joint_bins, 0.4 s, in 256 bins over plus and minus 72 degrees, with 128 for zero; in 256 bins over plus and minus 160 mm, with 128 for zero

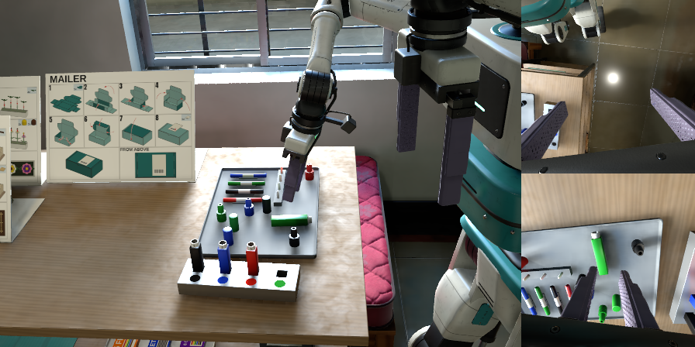R joints 108 56 -124 127 -107 72 -77, 404 -264 891, 20 -11 -97, 49 87 0, 35. L joints 153 48 -112 114 -43 99 -118, 310 208 1200, 0 0 -100, 0 100 0, 128. Torso joints 380. Base. Camera 599 831 1591, -10 -86 -51, -99 16 -7

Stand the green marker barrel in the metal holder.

115 142 126 137 99 122 110 69 128 128 128 128 128 128 128 255 128 128 128 128
